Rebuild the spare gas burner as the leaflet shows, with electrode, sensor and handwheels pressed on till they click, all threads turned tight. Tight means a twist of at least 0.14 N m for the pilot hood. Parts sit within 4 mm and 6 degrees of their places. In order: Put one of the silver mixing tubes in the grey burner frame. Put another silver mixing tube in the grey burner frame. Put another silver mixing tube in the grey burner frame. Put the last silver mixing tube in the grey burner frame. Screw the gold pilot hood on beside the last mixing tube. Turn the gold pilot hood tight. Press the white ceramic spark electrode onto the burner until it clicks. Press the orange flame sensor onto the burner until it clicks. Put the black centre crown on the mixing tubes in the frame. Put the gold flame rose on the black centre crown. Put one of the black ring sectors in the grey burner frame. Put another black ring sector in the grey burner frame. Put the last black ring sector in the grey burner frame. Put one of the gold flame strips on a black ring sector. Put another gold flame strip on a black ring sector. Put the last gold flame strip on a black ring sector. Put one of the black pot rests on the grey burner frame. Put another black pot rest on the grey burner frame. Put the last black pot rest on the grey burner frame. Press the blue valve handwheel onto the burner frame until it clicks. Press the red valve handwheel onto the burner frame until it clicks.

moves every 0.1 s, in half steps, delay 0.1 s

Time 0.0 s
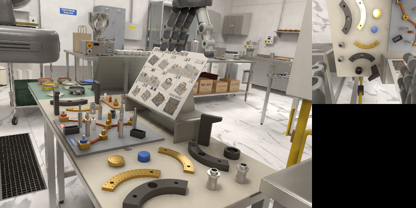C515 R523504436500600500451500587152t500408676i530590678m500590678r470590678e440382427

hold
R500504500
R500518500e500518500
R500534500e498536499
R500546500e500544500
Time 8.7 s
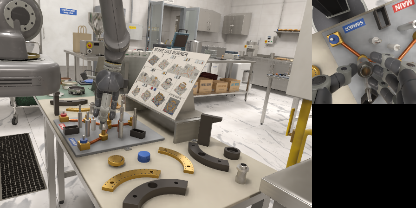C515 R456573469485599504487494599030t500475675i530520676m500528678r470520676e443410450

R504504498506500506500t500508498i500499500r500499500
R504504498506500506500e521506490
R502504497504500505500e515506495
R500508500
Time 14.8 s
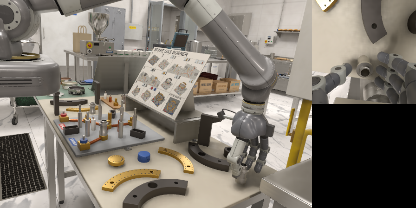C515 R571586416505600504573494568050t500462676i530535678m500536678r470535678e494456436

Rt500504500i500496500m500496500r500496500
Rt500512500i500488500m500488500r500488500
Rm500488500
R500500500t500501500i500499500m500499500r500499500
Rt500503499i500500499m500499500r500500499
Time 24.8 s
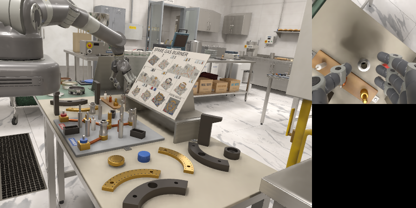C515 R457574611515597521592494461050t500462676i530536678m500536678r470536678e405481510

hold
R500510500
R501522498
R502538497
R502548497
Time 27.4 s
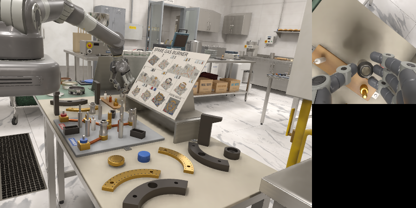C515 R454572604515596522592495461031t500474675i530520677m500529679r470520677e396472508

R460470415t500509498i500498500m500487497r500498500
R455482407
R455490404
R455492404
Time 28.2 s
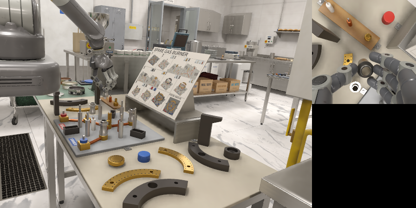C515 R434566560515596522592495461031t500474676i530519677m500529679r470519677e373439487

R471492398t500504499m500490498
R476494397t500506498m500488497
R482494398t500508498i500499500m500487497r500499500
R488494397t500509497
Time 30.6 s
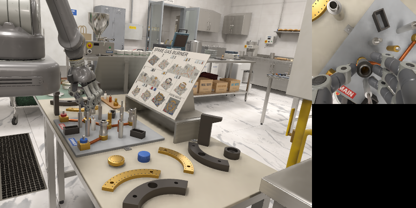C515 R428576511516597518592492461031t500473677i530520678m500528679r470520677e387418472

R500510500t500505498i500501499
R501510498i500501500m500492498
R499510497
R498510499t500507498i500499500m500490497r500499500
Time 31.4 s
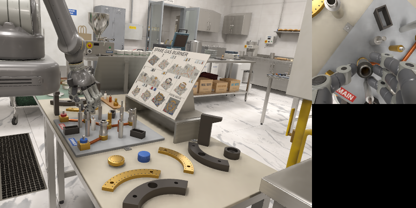C515 R428579511516597518592492461030t500474676i530518677m500528679r470519677e384421475

Rt500508498i500501500
Rt500504499i500501500m500494499
R502504501t500499500i500501500m500499500
Rt500498500i500501500m500501500r500502500
Rt500497500i500503500m500503500r500504500
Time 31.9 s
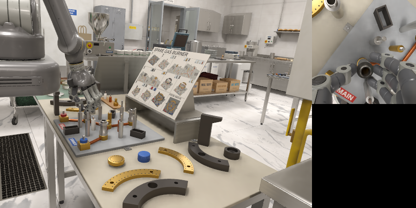C515 R428579511516597518592492461033t500473676i530519677m500529679r470518677e384422476

R501492498t500497500i500504500m500504500r500505500e517488492
R499478497t500492500i500510501m500507500r500511501e530472479
R501468503t500491500i500513501m500507499r500513501e517472470
R498466506i500512501m500504499r500511501e493480470
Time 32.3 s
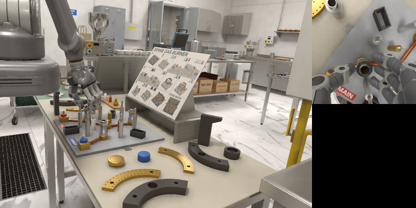C515 R428574511516597518592492461048t500465676i530530678m500536679r470530678e388417472

R498466506m500501499r500507500
R500466507
R499468516499500502500r500502500e460500481
R496472547493500503500e446522503
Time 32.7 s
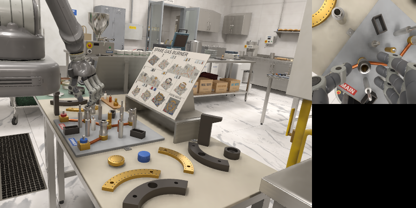C515 R428567513515597518592492461050t500462676i530535678m500536678r470535678e380415466

R494478579487500506500e437546528
R492490594484500506500
R492500597486500507500
R496506595486500507500
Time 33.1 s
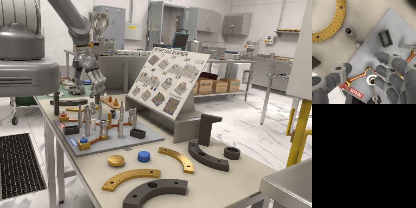C515 R426565533511599507592493462050t500462676i530535678m500536678r470535678e370428475

R494512591486500507500
R491526580490500505500
R493538562494500506500
R496538536
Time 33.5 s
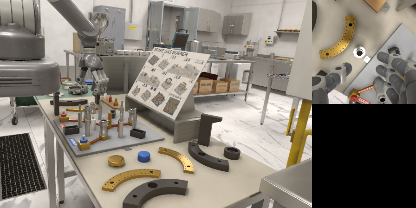C515 R425571551506600497592493462050t500462676i530535678m500536678r470535678e372442489

R501530513
R499514502
hold
hold
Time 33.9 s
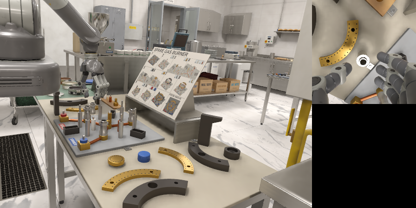C515 R425574552506600498592494462050t500462676i530535678m500536678r470535678e373445491

R500500500500500500500
hold
R501502498
R499512497
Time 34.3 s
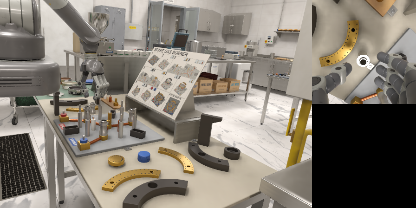C515 R425575552506600498592494462050t500462676i530535678m500536678r470535678e373445491

R499524497
R500540500
R500548500
R501540498e497528515
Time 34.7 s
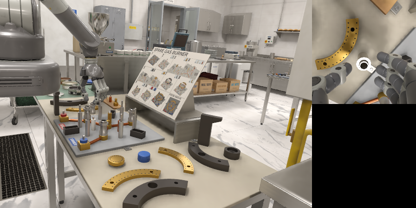C515 R425584552506600497592494462050t500462676i530535678m500536678r470535678e374450494

R501526498
R500512500
hold
hold
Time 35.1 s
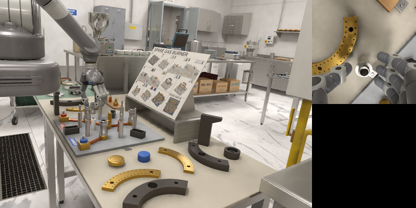C515 R425586552506600498592494462050t500462676i530535678m500536678r470535678e373452495

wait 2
Rt500506500i500495500m500495500r500495500
Rt500513500i500488500m500488500r500488500
Rm500488500
Rt500503499i500499500m500499500r500499500
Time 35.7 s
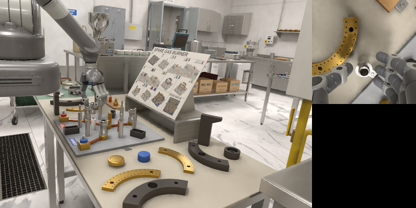C515 R425586552506600498592494462033t500471676i530526678m500527678r470527678e373452495

Rt500506498i500498499m500498499r500498499
Rt500509497i500497499m500495498r500497499
Rt500511497i500495499r500495499
R500500500m500493498
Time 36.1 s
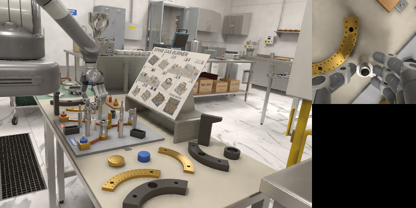C515 R425586552506600498592494462031t500474675i530524677m500528678r470525677e373452495

R500496500i500497499m500491498r500497499
R500484500m500490498
R501464498i500498500m500489498r500498500
R503438492
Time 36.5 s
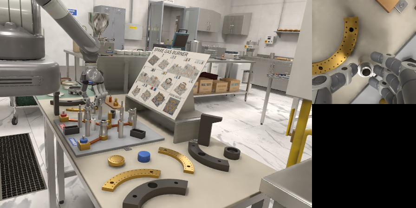C515 R425584552506600498592494462030t500476675i530521676m500529678r470521676e373450494

R506418487t500508498
R515410476
R522410462
R529420447i500498500m500488497r500498500
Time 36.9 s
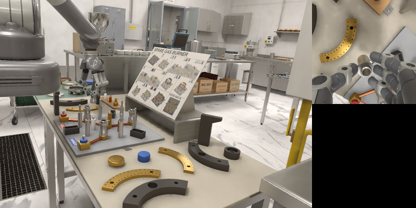C515 R427566548506600498592494462030t500476675i530520677m500529679r470520677e374436485

R538434434e510444454
R544452424
R549466417
R552480412
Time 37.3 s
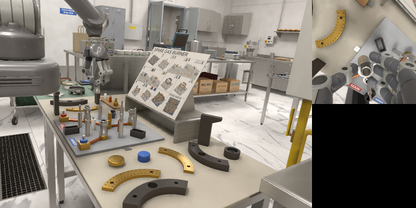C515 R435553533506600499592494462030t500476675i530518677m500529679r470519677e378423475

R551492409t500507498
R550504411i500501500m500489497r500501500
R549516413t500506498
R548536419
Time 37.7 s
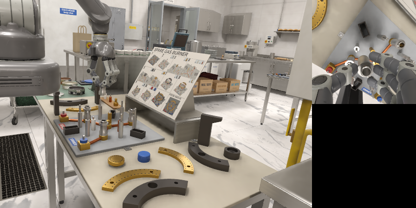C515 R446552513506600498592494462030t500476675i530519677m500529679r470519677e386416469

R540554431m500488497e537510524
R529568452
R516572472
R508558484
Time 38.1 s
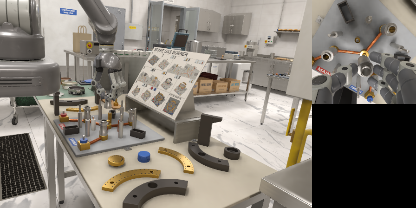C515 R454567499505600498592494462030t500476675i530519677m500529679r470520677e395420476

R503536495t500507498i500499500
R500514500r500499500
R498504499m500487497
hold
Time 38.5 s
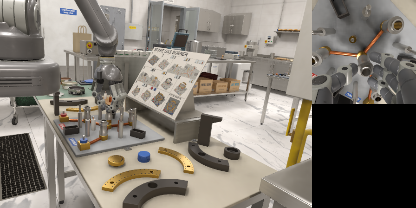C515 R455572498506600498592494462030t500476676i530518677m500529679r470519677e398422480

hold
Rt500506498i500501500m500490497r500501500
R497500501499500497500
R496502502499500494500t500505499m500491498
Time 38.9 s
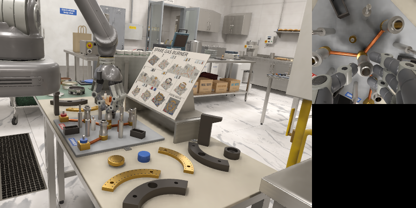C515 R455572498506600498592494462030t500475676i530519677m500529679r470519677e397422480

R494504501497500493500i500501500r500501500
R496504500497500493500m500489497
R497506501t500506498
R498510499
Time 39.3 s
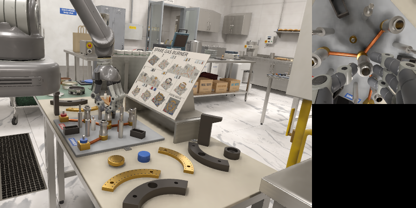C515 R454573498511599496592489462030t500475676i530520677m500528679r470520677e393424481

R501510498m500490497
R500510500
R500510500
R500510500
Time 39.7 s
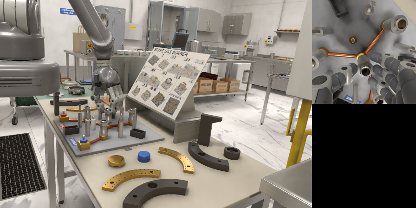C515 R454576498511599496592489462030t500475676i530520677m500528679r470520677e395425482

R500510500
R501510498
R501510498
R500508500
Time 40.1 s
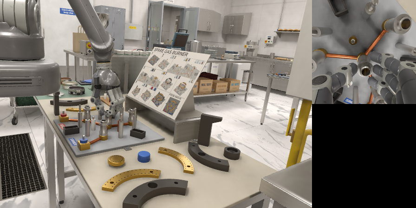C515 R454578498511599496592489462030t500475676i530520677m500528679r470520677e396427484

R500504500
Rt500507498i500499500m500488497r500499500
Rt500508498
hold
R500504500t500506499m500491498
Rt500502500m500497500
R501504498t500499500i500502500m500501500r500502500
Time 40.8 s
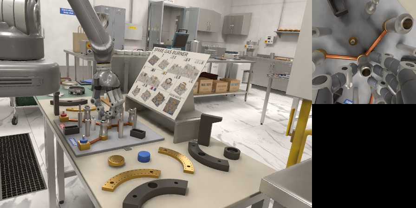C515 R454579498511599496592489462030t500475676i530519677m500529679r470519677e396427484

Rt500497500i500503500m500502500r500503500
R501498498t500496499i500505500m500503499r500505500
R500482500t500495499i500506500m500504499r500506500
R499462502t500492500i500510501m500505500r500509501
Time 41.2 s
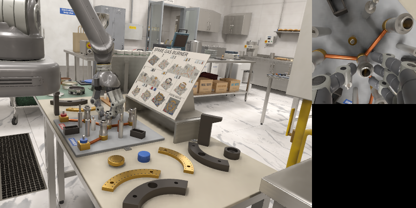C515 R454577498511599496592489463039t500471675i530524677m500533678r470525677e396426483

R497438508m500501500r500508501
R499424523500496500500t500496500i500506501r500506501
R497434553499480502500t500498500
R495456578497464501500i500502500
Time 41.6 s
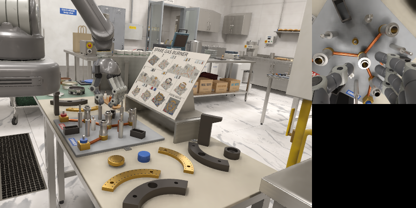C515 R453563504510599497594489469044t500466676i530531678m500533679r470531678e390420475

R495482592498452499500r500501500e494512513
R493502596498444499500i500501500
R496510595500442500500
R497514593502444501500
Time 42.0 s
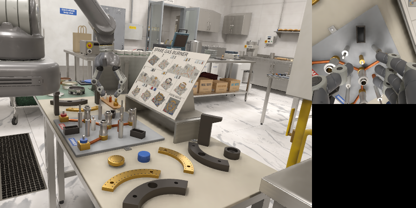C515 R452562525511599500599489509044t500465676i530532678m500533678r470532678e391423480

R495516592503444499500
R495516592503442499500
R494514594502442501500
R497514593502444501500
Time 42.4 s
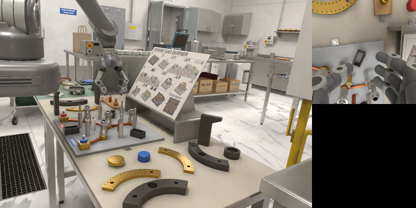C515 R451566546510599505585489551044t500465676i530532678m500533678r470532678e398430487

R497514593503444499500e532536532
R494514594503442499500e532540532
R494516594503442499500e539542532
R495516592502446501500e540546533
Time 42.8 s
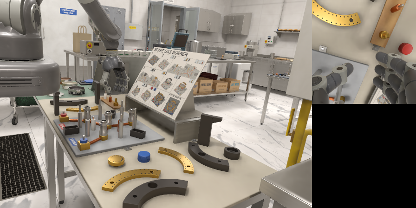C515 R450569570507599509551489586044t500465676i530532678m500533678r470532678e405439494

R498518589503452502500e536554533
R497520582503462502500e530558531
R496522557502480501500e520548525
R500520533503494499500
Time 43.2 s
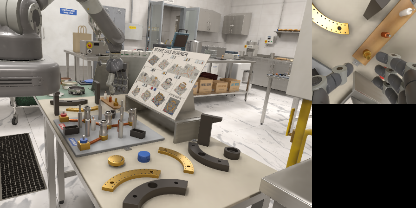C515 R449573584504599510530489595044t500465676i530532678m500533678r470532678e412451502

R499512513
hold
R500500500
hold
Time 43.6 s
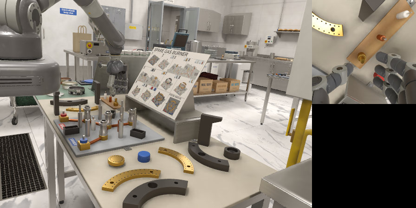C515 R449575586504599511530488595044t500465676i530532678m500533678r470532678e412453502

hold
Rm500498499
R501508498t500505500i500496500m500494499r500495500
R501520498
R500536500i500496500
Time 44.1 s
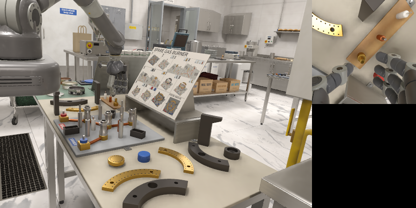C515 R449577586504599512530488595040t500467676i530531678m500530678r470530678e412454503

R500544500t500504500i500496500m500496500r500495500
R500538500t500500501i500501500m500501500r500501500
R500524500t500503499i500499500m500499500r500499500
R498512499t500502500i500497500m500498500r500498500
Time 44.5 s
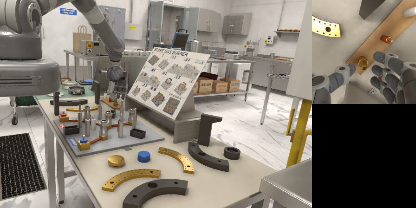C515 R449585586504599512530488595033t500471676i530528678m500527678r470527678e413459505

R500504500t500504499i500498500m500499500r500498500
Rt500507498i500497499m500497499r500496499
Rt500501500i500499500m500499500r500499500
Rt500501500i500499500r500499500
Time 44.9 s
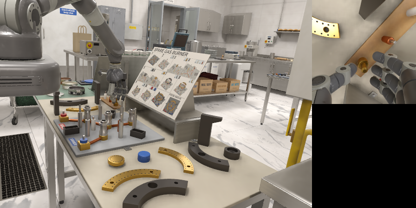C515 R449586586504599512530488595027t500475675i530525677m500525677r470524677e413460505

Rt500502501i500497501m500497501r500497501
Ri500496501r500496501
Rt500503501i500496500m500496500r500496500
Rt500504501i500495500m500495500r500494500
Rt500504500i500495500m500495500r500494500
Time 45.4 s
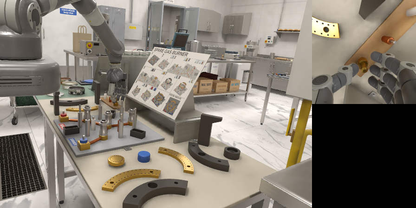C515 R449586586504599512530488595020t500478676i530521678m500521678r470520678e413460505

Rt500505500i500495500m500495500r500495500
Rt500505500i500495500m500495500r500495500
Rt500505500i500495500m500495500
Rt500501500i500499500m500499500r500499500
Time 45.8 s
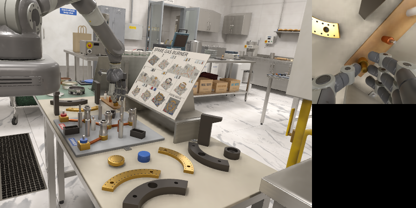C515 R449586586504599512530488595011t500482676i530514678m500517679r470513678e413460505

Rt500505498i500499499m500498499r500498499
Rt500508496i500498498m500496498r500497498
Rt500510495i500496498m500494497r500496498
Rt500510496i500496498m500492497r500495498
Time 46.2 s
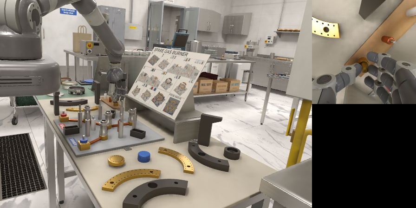C515 R449586586504599512530488595010t500485675i530512677m500518678r470511677e413460505

R501498498t500508497i500497499m500491497r500497499
R501484498i500498500
R500466496500498500500
R501446479500488500500m500490497
